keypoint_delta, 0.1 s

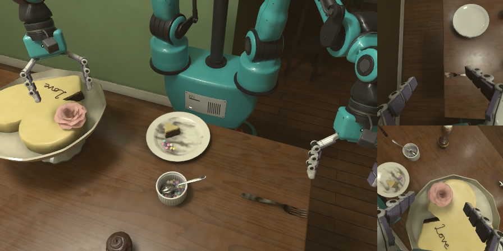R -321 540 573, 12 94 -32, -93 0 -36, 116. L 331 574 341, -5 93 -37, -99 0 15, 116. Camera 806, 0 76 65, 100 0 0

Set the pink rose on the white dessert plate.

R499514497491500497509500504 L500500500
